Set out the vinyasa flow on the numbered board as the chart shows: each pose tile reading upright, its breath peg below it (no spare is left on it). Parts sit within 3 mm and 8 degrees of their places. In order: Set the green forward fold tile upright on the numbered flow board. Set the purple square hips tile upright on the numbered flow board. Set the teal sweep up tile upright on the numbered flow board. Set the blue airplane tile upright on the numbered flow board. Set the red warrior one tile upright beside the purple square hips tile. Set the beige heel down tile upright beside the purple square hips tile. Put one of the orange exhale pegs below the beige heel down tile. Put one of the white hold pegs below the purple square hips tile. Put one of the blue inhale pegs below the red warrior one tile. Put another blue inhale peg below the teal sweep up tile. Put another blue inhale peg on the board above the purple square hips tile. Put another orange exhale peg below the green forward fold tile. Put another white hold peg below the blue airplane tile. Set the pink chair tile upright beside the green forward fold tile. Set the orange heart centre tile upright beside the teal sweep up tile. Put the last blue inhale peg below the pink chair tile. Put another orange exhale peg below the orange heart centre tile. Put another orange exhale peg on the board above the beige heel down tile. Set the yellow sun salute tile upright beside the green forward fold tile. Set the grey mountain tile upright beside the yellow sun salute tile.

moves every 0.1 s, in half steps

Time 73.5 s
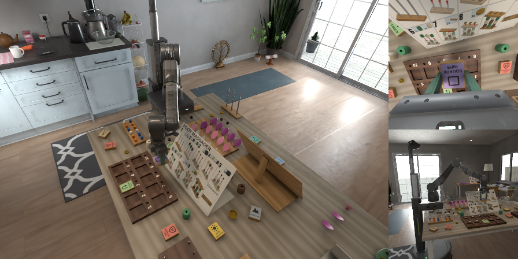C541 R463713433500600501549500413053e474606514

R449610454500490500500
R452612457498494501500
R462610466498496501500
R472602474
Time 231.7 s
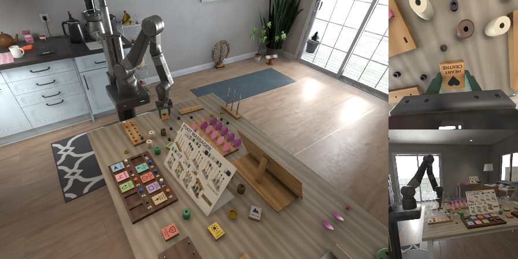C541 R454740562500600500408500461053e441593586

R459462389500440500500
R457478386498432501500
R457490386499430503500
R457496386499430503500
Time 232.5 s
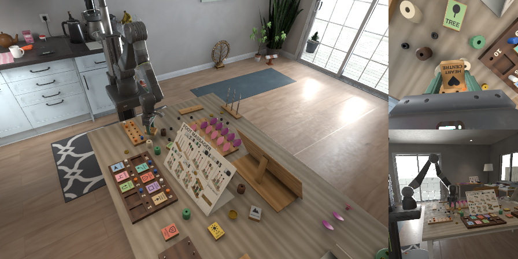C541 R437734513500600500483500401053e423596559

R456502388500430500500
R458504388500430500500
R457510386498430501500
R458518388497436499500
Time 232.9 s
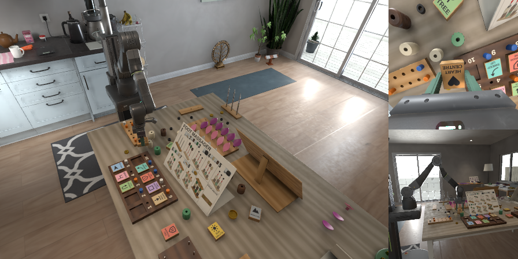C541 R428735488500600500534500406053e417605546

R464532402497456499500
R473544425498478501500
R484546459498492501500
R495542487
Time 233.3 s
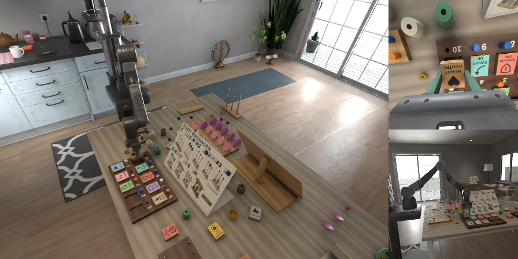C541 R421744472500600500553500415053e414617534

R501528502
R501514504
hold
hold
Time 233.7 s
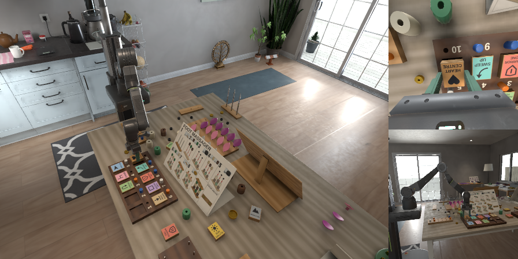C541 R421748472500600500553500415053e415619532

R501498502
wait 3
R501498504
hold
hold
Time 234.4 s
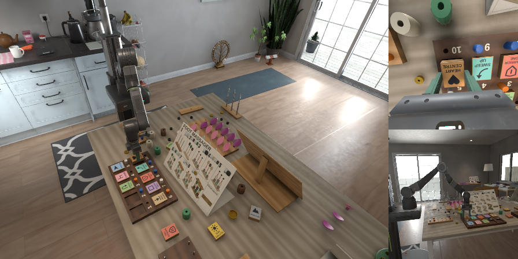C541 R422748472500600500553500415053e415619532

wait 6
R501498502
R501500502502498499500
R501504502
R501508502
R501508502499500498500
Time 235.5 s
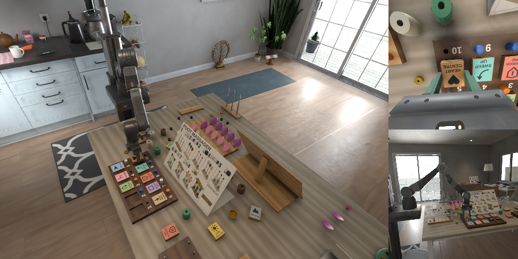C541 R422750472500600501554500416053e415620532

R501508502
R499510503
R499512503
R501512502
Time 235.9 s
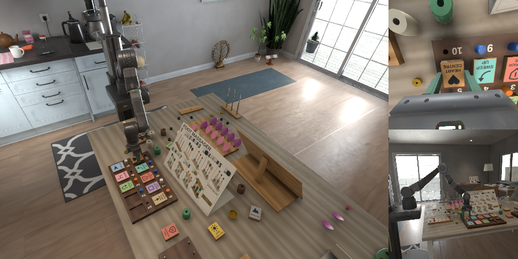C541 R422752472501600500554500416053e415622531

R501508502
R499508503
R499508503
R501508502
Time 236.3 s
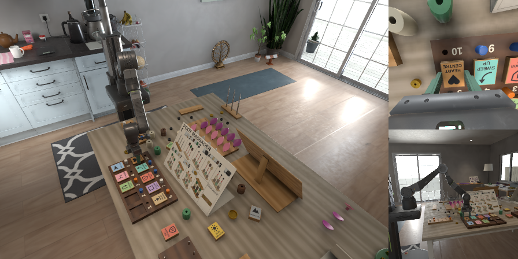C541 R422753472501600500554500416053e415623530

R501498502
hold
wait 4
R499498503500500500510
R499498503500500500508
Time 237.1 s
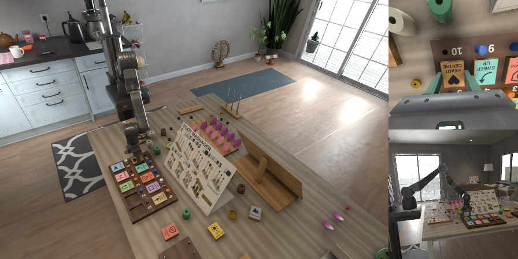C541 R422753472501600500554500416053e415623530

hold
hold
hold
hold
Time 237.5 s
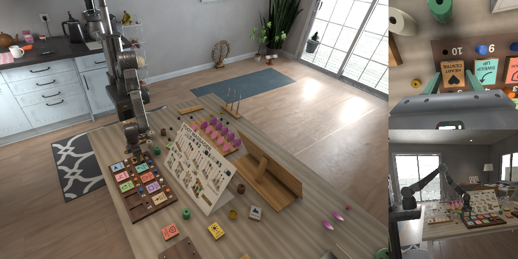C541 R422753472501600500554500416061e415623530

R501492502
R501478502
R501462508
R499446520
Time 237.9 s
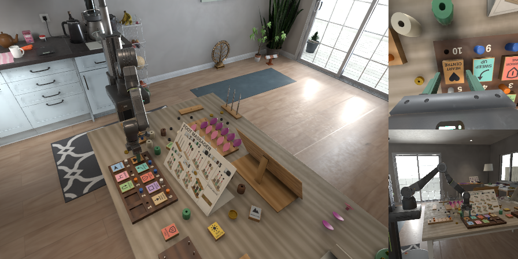C541 R422748473501600500554500416061e415620532

R499440541500500500470
R498446576
R498462604500498500500
R497478617
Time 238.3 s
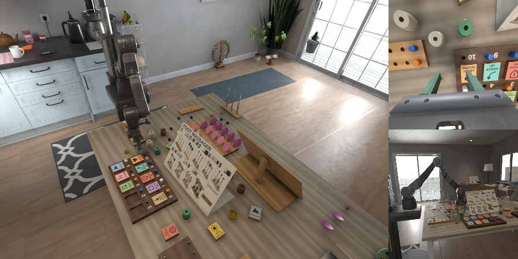C541 R421738490501600500554499416054e414606543

R496492622501498502500
R496502622
R497512613501498502500
R497522591
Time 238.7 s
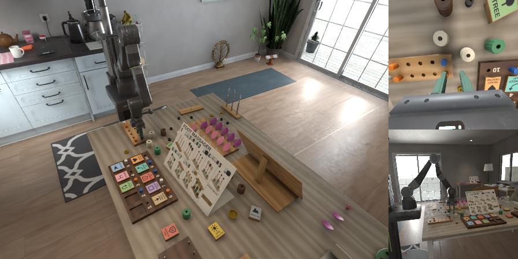C541 R421739514500600500555500417031e416597553

R499530563
R499534530500500500500
R500530511
R499520503
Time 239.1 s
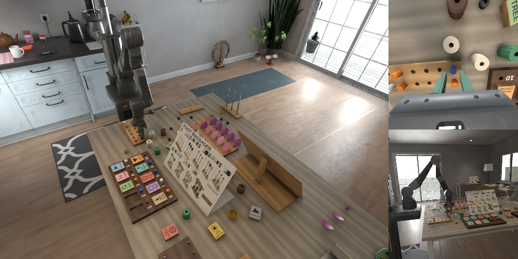C541 R421746520500600500555500417031e420600552

R498508501
R498502501
hold
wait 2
R499516503
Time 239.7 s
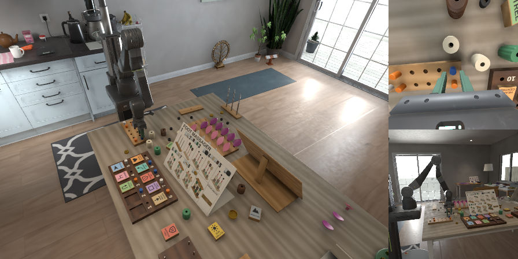C541 R421747520500600500555500417031e421601552

R499530503
R500530500
R498520501
R499510503
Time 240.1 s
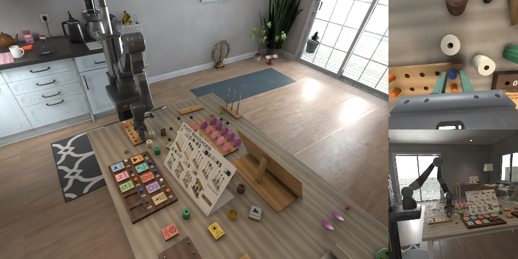C541 R421753520500600500555500417031e423606548

hold
hold
R498498501500500500469
hold
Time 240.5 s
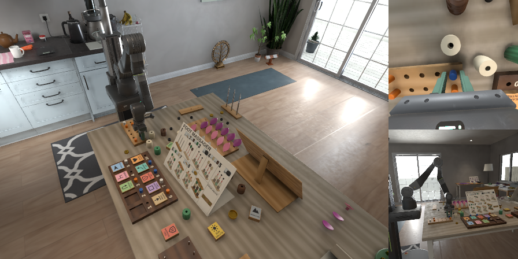C541 R421753520500600500555500417031e423606548

hold
hold
hold
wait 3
R501486502
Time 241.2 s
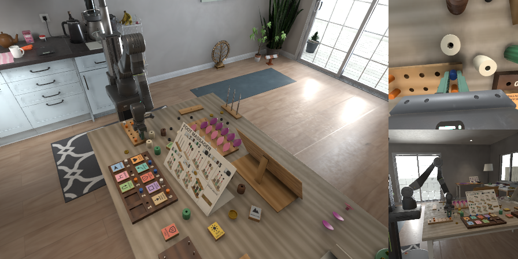C541 R421753520500600500555500417017e423606548

R500470500
R498452494
R498438484
R497432454
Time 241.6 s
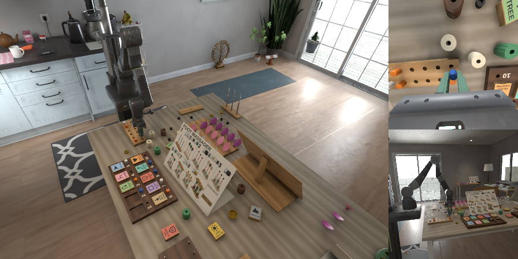C541 R421742517500600500555500417017e419599553

R495436420
R493452395
R493468384500502500500
R494484380
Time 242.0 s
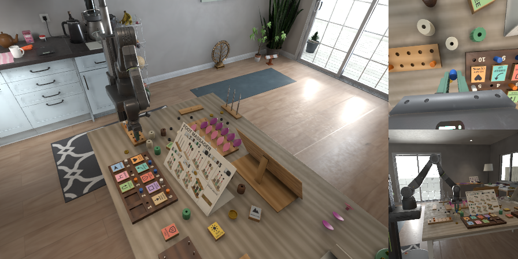C541 R419733494500600501555500416017e413599550

R493494378
R492500376
R493504378497502499500
R494512380
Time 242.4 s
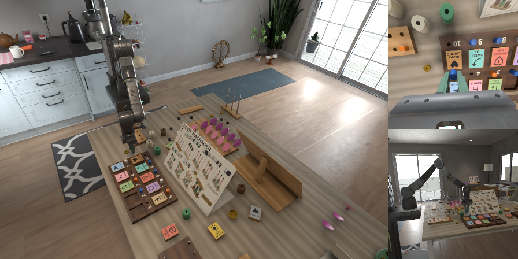C541 R418733468500600500554500416017e411611537

R494520386498502501500
R495534412
R496544441
R500544472
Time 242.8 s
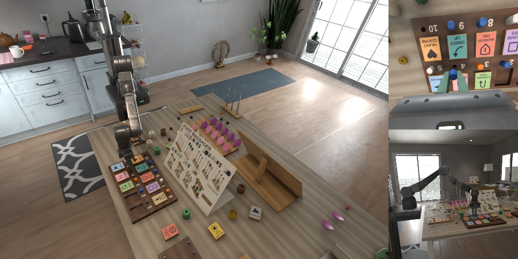C541 R417741450500600500554501416017e410627526

R502536493
R501522502
R500510504
hold
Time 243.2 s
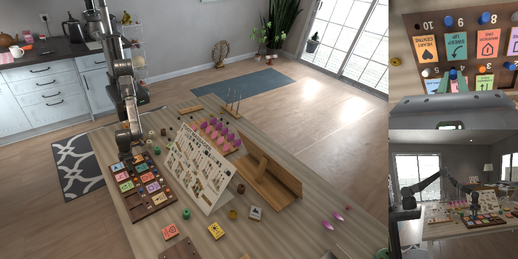C541 R417746450500600500554500416017e411631524

R501500502
hold
hold
hold
R501502504
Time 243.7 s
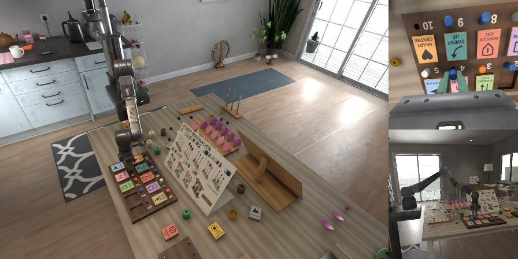C541 R417746450500600500553500416017e411631524

R501508504
R501510504
R501510502
R501508502
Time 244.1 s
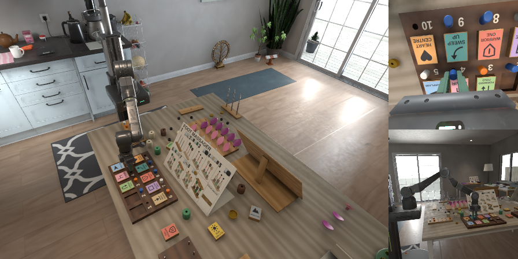C541 R417748450500600500553500416017e411633523

R501510502
R499510503
R499510503
R501512502
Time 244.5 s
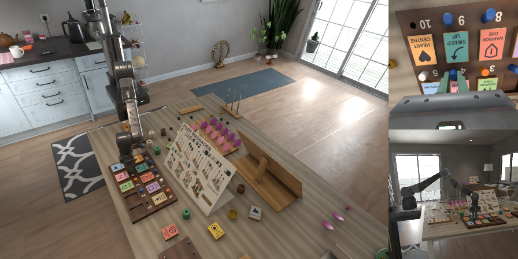C541 R417751450500600500554500416017e411634523

R501512502
R501508502
R501508502
R501508502
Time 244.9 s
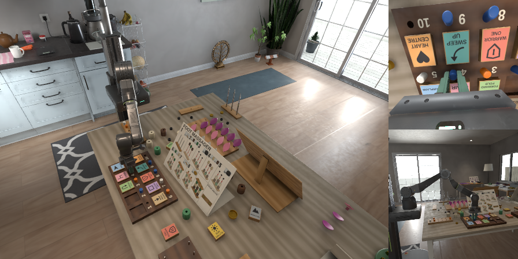C541 R417753450500600500554500416017e411636522

R501498502
hold
hold
hold
hold
